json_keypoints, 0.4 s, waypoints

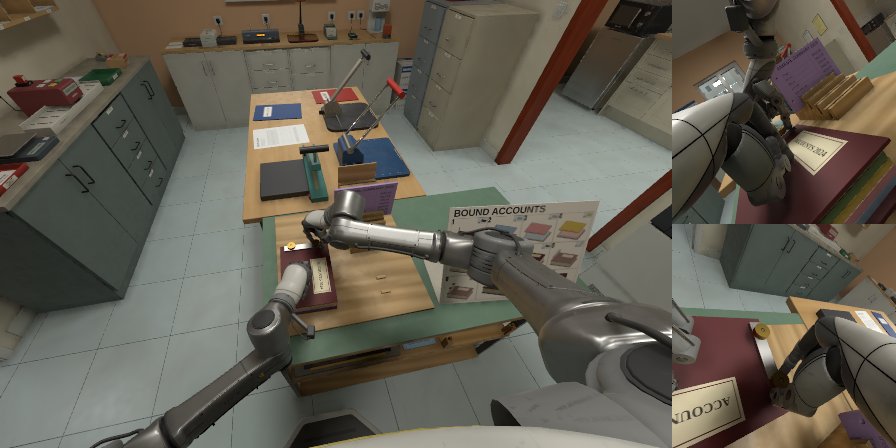R 650 -40 941, 0 0 -100, 73 69 0, 8, tips 16 34 134, 16 70 135, 7 47 78, -11 44 70. L 534 -4 930, 52 -24 -82, -75 33 -57, 0, tips 22 -48 87, 18 -52 135, 7 -47 80, -11 -43 71. Base. Head -10 48. Camera 133 -14 1603, 66 -12 -75, -17 -98 0
{"right": {"points": [650.3, -39.6, 1061.4, 640.0, -49.5, 941.4, 660.5, -30.0, 941.4], "thumb": [15.8, 33.7, 133.8], "index": [16.2, 69.6, 135.3], "middle": [7.1, 46.8, 78.2], "ring": [-11.1, 43.7, 69.5]}, "left": {"points": [471.4, 24.7, 1028.7, 526.6, -0.3, 924.7, 541.6, -7.0, 936.1], "thumb": [22.5, -47.6, 86.6], "index": [18.5, -52.3, 134.5], "middle": [6.6, -47.3, 80.3], "ring": [-10.8, -43.1, 71.3]}, "base": [0.0, 0.0, 0.000], "head": [-0.174, 0.837]}

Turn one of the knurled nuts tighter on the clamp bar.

{"right": {"points": [650.1, -39.7, 1062.1, 640.7, -43.8, 942.1, 658.7, -35.2, 942.0], "thumb": [18.8, 63.7, 121.8], "index": [22.3, 37.5, 121.6], "middle": [7.1, 46.8, 73.1], "ring": [-11.1, 43.7, 65.6]}, "left": {"points": [471.3, 24.3, 1029.0, 526.4, 0.0, 924.8, 541.4, -6.7, 936.2], "thumb": [22.7, -47.3, 86.8], "index": [18.1, -52.2, 134.3], "middle": [6.6, -47.3, 80.2], "ring": [-10.6, -43.0, 71.2]}, "base": [0.0, 0.2, 0.001], "head": [-0.176, 0.837]}
